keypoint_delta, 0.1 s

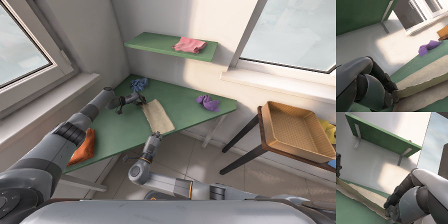R -76 591 315, 11 59 80, 45 -75 49, 0, tips 15 39 123, 23 47 124, 6 50 126, -13 48 121. L -174 587 570, 58 78 24, -64 62 -46, 0, tips 14 -42 123, 24 -49 125, 6 -50 126, -13 -48 121. Base. Head 0 50. Camera 1396, 0 77 64, 100 0 0

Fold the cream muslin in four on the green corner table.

R500497499489517489510483511t502480501i503528503m500524500r497529502 L500498500486514490514487510t501523501i502474502m500472500r497467502 B500500500
